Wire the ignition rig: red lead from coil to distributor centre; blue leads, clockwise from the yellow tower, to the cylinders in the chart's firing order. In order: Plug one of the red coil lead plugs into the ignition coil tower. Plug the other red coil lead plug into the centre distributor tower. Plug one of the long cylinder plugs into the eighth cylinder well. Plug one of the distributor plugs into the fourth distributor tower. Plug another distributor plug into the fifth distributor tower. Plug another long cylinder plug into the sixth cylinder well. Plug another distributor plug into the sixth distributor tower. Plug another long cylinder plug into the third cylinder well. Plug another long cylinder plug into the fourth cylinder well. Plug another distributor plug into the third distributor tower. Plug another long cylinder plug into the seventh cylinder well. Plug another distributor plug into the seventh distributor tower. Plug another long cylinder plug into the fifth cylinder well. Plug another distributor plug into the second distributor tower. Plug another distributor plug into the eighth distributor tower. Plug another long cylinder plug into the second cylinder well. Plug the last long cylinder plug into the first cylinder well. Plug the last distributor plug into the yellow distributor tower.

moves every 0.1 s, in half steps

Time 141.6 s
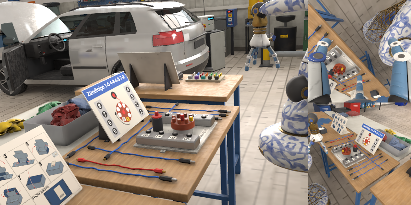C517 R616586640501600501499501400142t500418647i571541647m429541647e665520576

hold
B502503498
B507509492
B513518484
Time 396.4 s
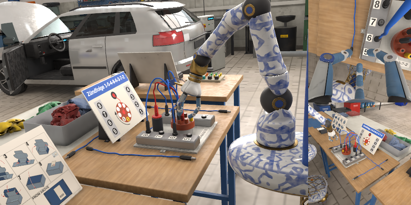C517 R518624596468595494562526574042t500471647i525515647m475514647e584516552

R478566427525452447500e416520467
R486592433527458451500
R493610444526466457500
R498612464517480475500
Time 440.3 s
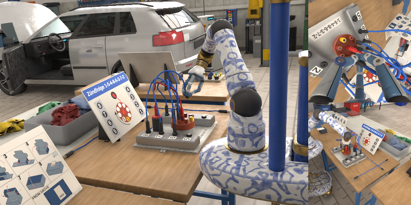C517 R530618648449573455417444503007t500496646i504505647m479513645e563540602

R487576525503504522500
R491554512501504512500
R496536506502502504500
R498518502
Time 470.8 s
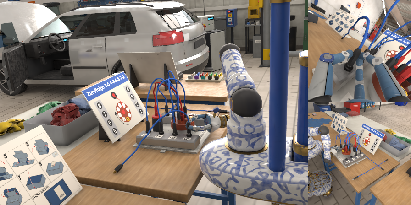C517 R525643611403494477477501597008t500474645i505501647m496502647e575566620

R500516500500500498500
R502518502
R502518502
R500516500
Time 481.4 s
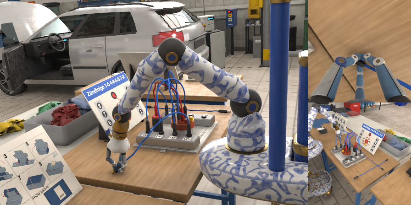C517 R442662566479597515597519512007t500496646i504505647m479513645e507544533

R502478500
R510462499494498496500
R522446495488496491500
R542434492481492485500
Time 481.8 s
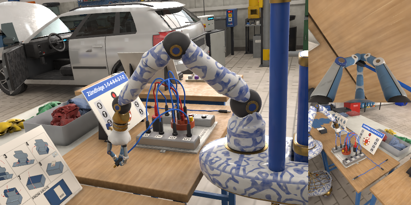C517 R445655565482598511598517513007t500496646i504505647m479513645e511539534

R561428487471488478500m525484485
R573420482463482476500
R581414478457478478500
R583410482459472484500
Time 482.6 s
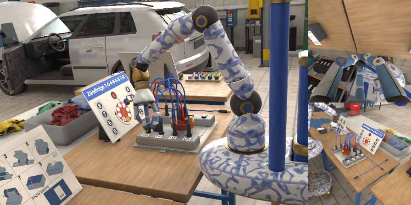C517 R482616559504591458588517545007t500496646i504505647m479513645e538521550

R595422513469458516500
R597434523471452524500
R594448533474446529500
R590460539480444531500
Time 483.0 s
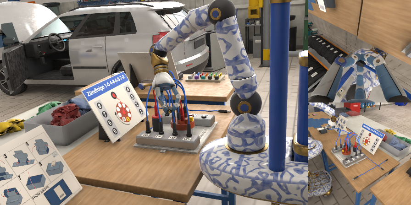C517 R502603564505583444561542567007t500496646i504505647m480513645e553516551

R586470541482444533500
R584478543484446535500
R582484543486446535500
R580488540488446535500
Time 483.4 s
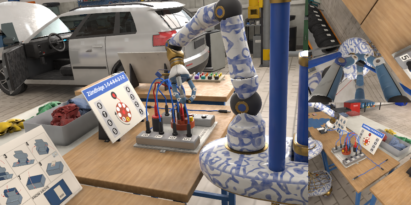C517 R520598572507578438517560578007t500496646i504505647m480513645e559515552

R578490538488448537500
R576490538488452539500
R572490536488454541500
R568490534490456543500
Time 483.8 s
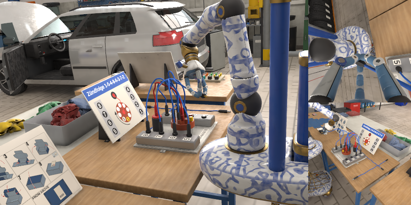C517 R536596580506575434470565570007t500496646i504505647m480513645e562515554

R562490535493458548500
R558492537497462552500
R554494541503468554500
R547496549511472557500
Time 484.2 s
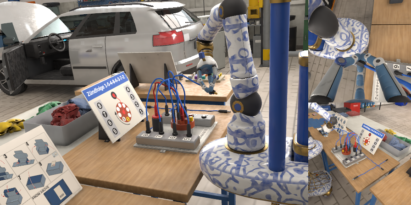C517 R548594588493574434431544557007t500496646i504505647m480513645e564515556

R543498556519474559500
R538500566529478560500
R536504578539482560500
R525512586545484559500
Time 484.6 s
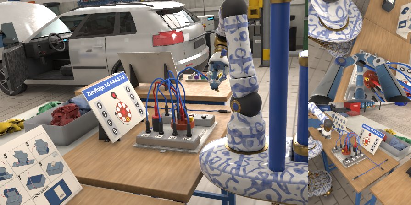C517 R555595603467579449413495549007t500496646i504505647m480513645e566516560

R509522589549486555500
R477538587547490551500
R448552579543494548500
R423562562530500540500
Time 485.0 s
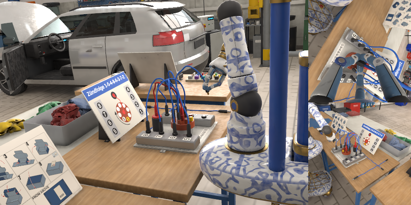C517 R550602620443576468418454535007t500496646i504505647m480513645e565519570

R409566545518506531500
R406572531511512527500
R415576521507514522500e467528550
R435576512503512516500e469530546
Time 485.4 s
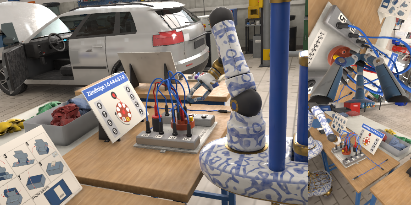C517 R529619629426564479433434534007t500496646i504505647m480513645e559525582

R456568506502510508500
R478552501502506504500
R490534499
R496516500500502500500
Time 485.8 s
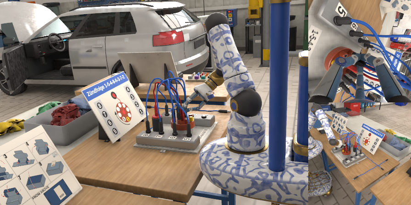C517 R525629629423562482436432536007t500496646i504505647m480513645e556530589

R498504498
hold
hold
hold
R500504502496500498500
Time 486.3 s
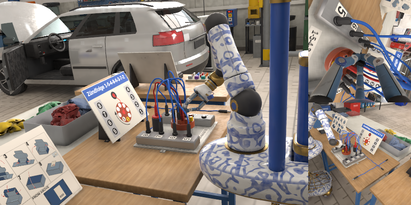C517 R525629629424562482436432537007t500496646i504505647m480514645e556530589

R500508504492500496500
R500512504492500496500
R500512504492500496500
R500510502
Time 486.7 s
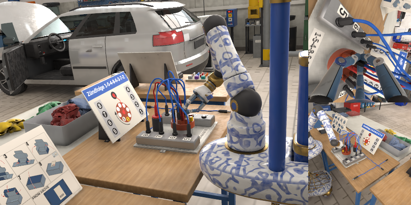C517 R525632630426563478434437540007t500496646i504505647m480514645e554532591

R500510500
R500510500
R500510500
R500510500
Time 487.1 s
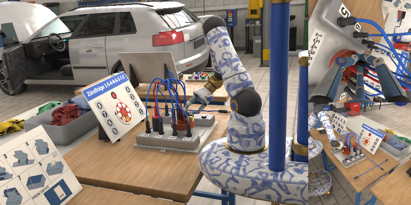C517 R525634630426563478434437540007t500496646i504505647m480514645e554533593

R500510500
R500508500
hold
Rm524482485
hold
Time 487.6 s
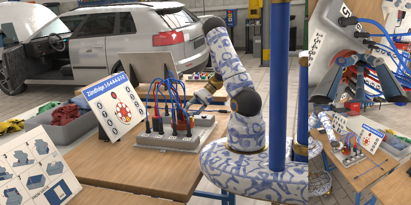C517 R525635630426563478434436540007t500496646i504506647m480514645e554534594

hold
R498506502t500525482i471480472m526481483
R498510502498502500500i470479471m527481482
R498512502
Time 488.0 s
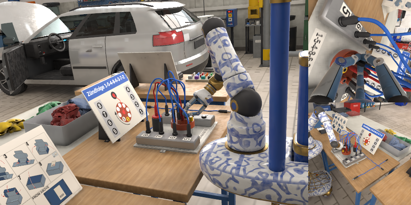C517 R525636630425563478435436541007t500497646i503506647m480514645e554534594

R500512500t500525482
R500514502m527480482
R498516502
R498518502
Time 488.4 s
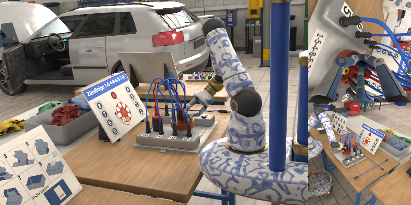C517 R525637630425563478435436541007t500497645i503507647m481516645e554535595

R498518502m525478483
R498518502
R498520502m527480482
R498520504
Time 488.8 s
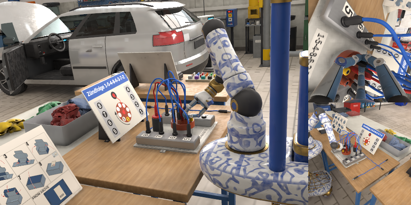C517 R525638630425562478435436541007t500499645i503508647m482518644e554536596

hold
R498502504500500500500
R498500504500500498500
hold
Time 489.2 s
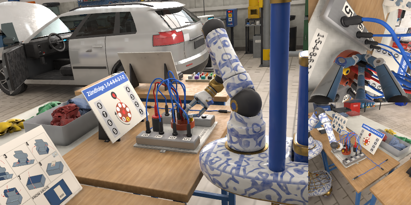C517 R525638630425563479435436541007t500498645i503507647m482517644e554536596

hold
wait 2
R496504504498500498500t500521485i473480474m524482485
R496502504t500510494i487490491m512491495
R498502504500500500500t500499500i500500501m500500501
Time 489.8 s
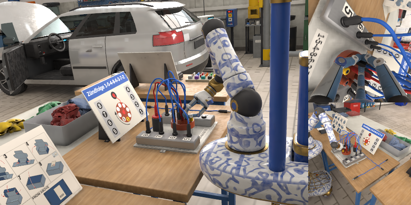C517 R525638630426563478434437541007t500497645i503507647m482517644e553535596

R498500504i501501500m499501500
R504492504t500499500m499501500
R514480507t500499499i501501498m499501499
R529458512500502496500t500498499i502502499m497502500
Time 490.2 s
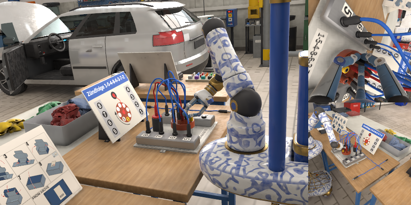C517 R526636630425563478434437541014t500494646i507509648m479518645e554535595

R541438512503508490500t500484499i513506498m489503501
R540420498507520476500t500477500i520508498m483505502
R529412482508532464500t500480501i518506499
R516420469506534460500i510503500m491502501
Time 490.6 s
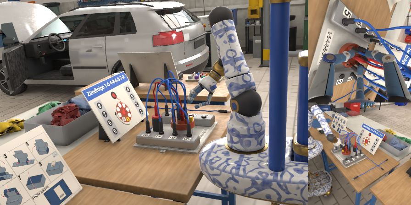C517 R534621630435575491431446549046t500474646i522515646m466522646e559522575

R508434468504532462500i503500501m498499500
R503446474502528468500m501498500
R501452476500524470500m503498500
R499456478498524472500m504498500
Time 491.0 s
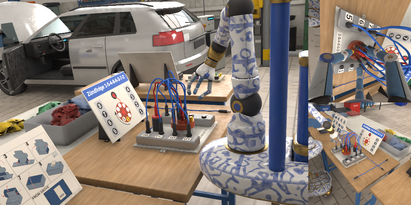C517 R536610625452588504432460561051t500471646i525515647m464521647e570514551

R499454480498524472500m504497500
R499450476496524470500m504497500
R499446474492526469500m504497500
R502440470492528469500m505498500
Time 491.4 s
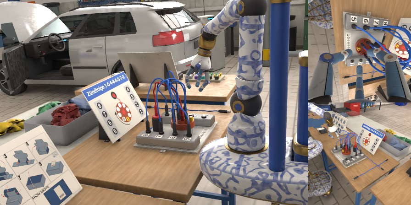C517 R537598620477597509439478576047t500471646i525515647m468518647e577514541

R504438468492528469500m505498500
R503448474491520477500m505498500
R501464482493512486500m504498500
R501482490m502498500
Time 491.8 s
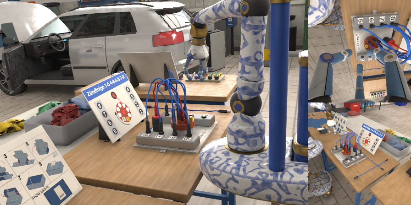C517 R538587615495600507449491586043t500471646i525515647m474516647e578514539

hold
hold
hold
hold
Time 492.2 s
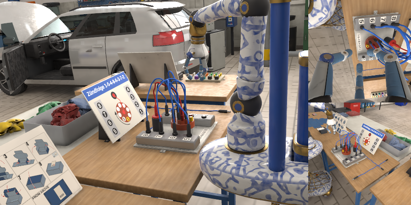C517 R538586614495600507449492586042t500471646i525515647m475514647e578514539

hold
B500498501
B499495501
B497492502
B497489503
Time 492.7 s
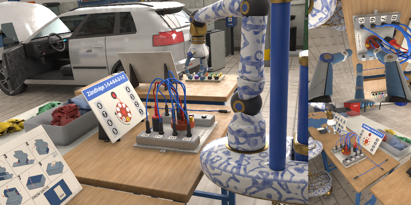C517 R539586616495600506449492586042t500471646i525515647m475514647e579514540

B496485504
B495482505
B494479506
B494476507
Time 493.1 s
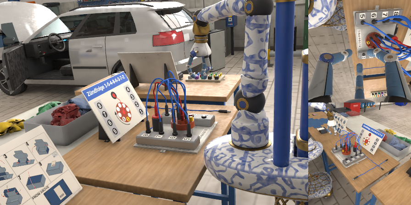C517 R543586621495600506448492585042t500471646i525515647m475514647e584514546

B493473508
B492470509
B491467509
B491464510
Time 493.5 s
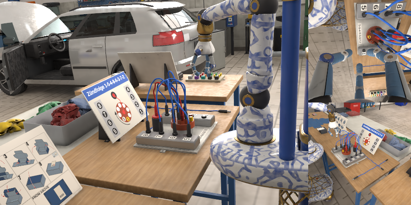C517 R549586630495600506446492583042t500471646i525515647m475514647e592514557

B491462511
B490460511
B489458512
B488456512
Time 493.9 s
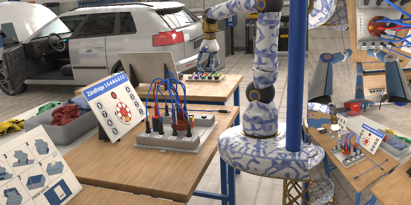C517 R557586643495600506443492582042t500471646i525515647m475514647e603514571

B488454513
B488453513
B488452514
B487450514
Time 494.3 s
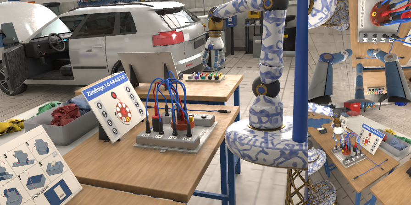C517 R565586657495600506440492580042t500471646i525515647m475514647e614514588

B487449514
B487449514
B487449514
B487449515
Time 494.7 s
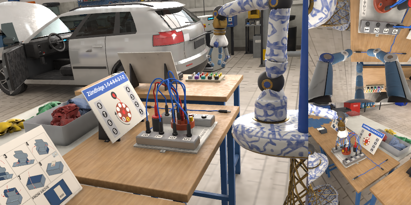C517 R574586676494600506436492577042t500471646i525515647m475514647e626514608

B487449515
B487449514
B487450514
B487451514
